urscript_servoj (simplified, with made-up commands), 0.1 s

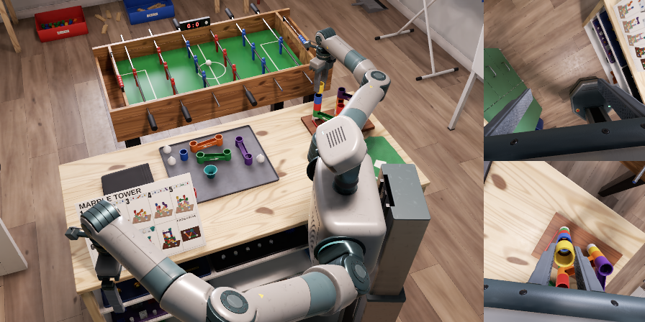R joints 97 125 -88 69 -96 95 -12, 14 -909 214, 0 0 -100, -70 -71 0, 34. L joints 131 36 -113 81 121 -98 40, 628 271 501, 0 0 -100, 0 -100 0, 128. Torso joints 736. Base. Camera 295 916 1610, 3 -70 -72, -100 -3 -2
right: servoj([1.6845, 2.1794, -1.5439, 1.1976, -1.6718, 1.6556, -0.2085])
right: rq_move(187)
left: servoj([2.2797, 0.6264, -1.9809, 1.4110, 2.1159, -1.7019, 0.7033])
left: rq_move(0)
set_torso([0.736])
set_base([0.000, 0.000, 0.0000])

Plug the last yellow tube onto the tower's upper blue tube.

right: servoj([1.7004, 2.1814, -1.5779, 1.1988, -1.6726, 1.6327, -0.2072])
right: rq_move(207)
set_base([0.000, 0.000, 0.0004])
